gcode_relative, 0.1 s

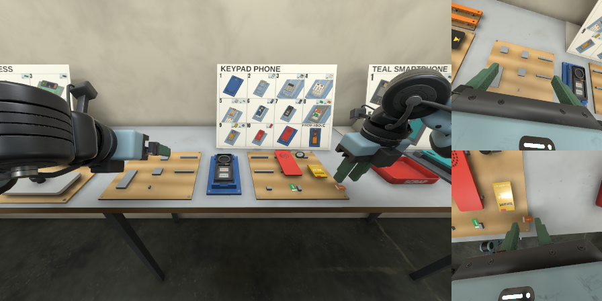R 538 -309 42, 7 1 -100, 13 -99 0, 33. L 550 200 109, 75 0 -67, 0 -100 1, 110. Base. Head 0 35. Camera 262 0 317, 82 0 -58, 0 -100 0

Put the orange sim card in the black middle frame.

T1 G91 G1 X-0.5 Y-0.2 Z1.3 A0.7 B-2.9 C5.4 S31.1
